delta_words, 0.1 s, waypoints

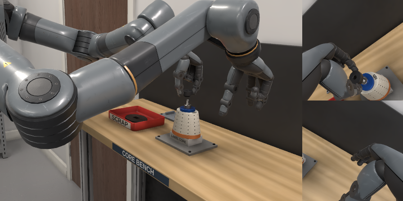R 205 184 675, -9 99 14, 80 -1 59, 94, tips 17 -9 123, 29 102 125, 6 102 124, -13 40 67. L 107 191 856, 0 100 0, -78 0 -62, 15, tips 16 -22 123, 25 -63 125, 6 -45 63, -13 -42 57. Base. Camera 1210, 1 25 97, 100 -2 0

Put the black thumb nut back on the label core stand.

R down 1 cw 1 close 1t500500500i500500500m500500500r500500500 L down 1 near 1 cw 1 close 15t504481496i499518493m500500500r500501501 B500500500
